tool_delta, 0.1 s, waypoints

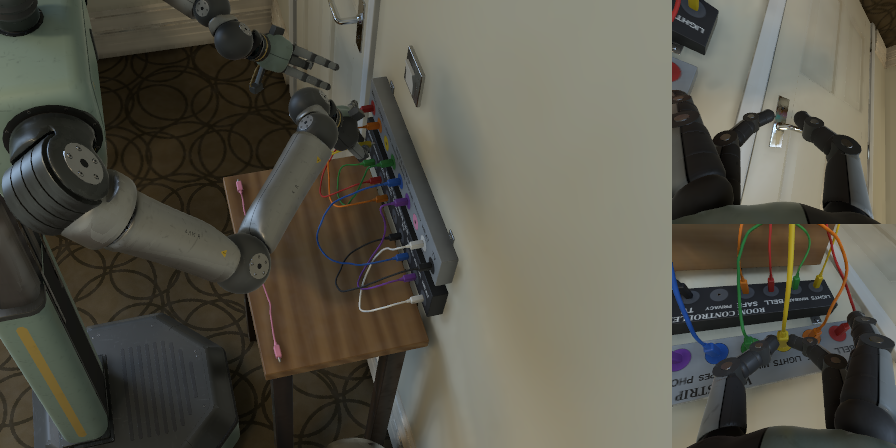R 103 1303 1128, 47 81 35, -39 -17 91, 7, tips 0 -14 144, 23 77 146, 0 10 146, -23 88 141. L -31 1283 1353, 55 67 50, -74 12 66, 22, tips 0 21 145, 23 -100 131, 0 -19 147, -23 -100 132. Base. Camera 1551, 3 82 58, 100 -4 0

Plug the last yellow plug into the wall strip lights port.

R500503521500499501494t500529484m500460471r500500500 L499502500498500498501t500501500i500498498m500500500r500496496 B500500500
